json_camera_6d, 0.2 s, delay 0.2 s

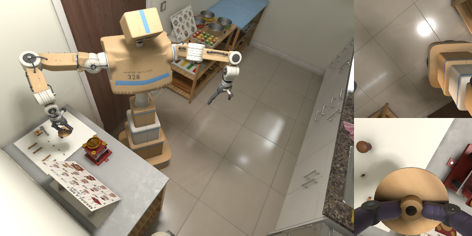R -697 83 1231, -10 60 79, 98 19 -2, 18, tips 0 -19 130, 0 16 130. L 271 -111 1256, -10 60 79, -93 22 -28, 126, tips 0 75 146, 0 -74 147. Base. Camera 1305, 10 -60 -79
{"right": {"position": [-0.697, 0.083, 1.231], "rotation": [0.159, -0.776, 0.610, 0.982, 0.188, -0.017], "gripper": 0.018, "thumb": [0.000, -0.019, 0.130], "index": [0.000, 0.016, 0.130]}, "left": {"position": [0.271, -0.111, 1.256], "rotation": [0.342, 0.771, -0.537, -0.934, 0.217, -0.284], "gripper": 0.126, "thumb": [0.000, 0.075, 0.146], "index": [0.000, -0.074, 0.147]}, "base": [0.000, 0.000, 0.000]}

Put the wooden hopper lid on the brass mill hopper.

{"right": {"position": [-0.672, 0.089, 1.226], "rotation": [0.148, -0.780, 0.608, 0.984, 0.179, -0.010], "gripper": 0.003, "thumb": [0.000, -0.014, 0.128], "index": [0.000, 0.007, 0.127]}, "left": {"position": [0.271, -0.111, 1.256], "rotation": [0.342, 0.771, -0.537, -0.934, 0.217, -0.284], "gripper": 0.126, "thumb": [0.000, 0.075, 0.146], "index": [0.000, -0.074, 0.147]}, "base": [0.000, 0.000, 0.000]}
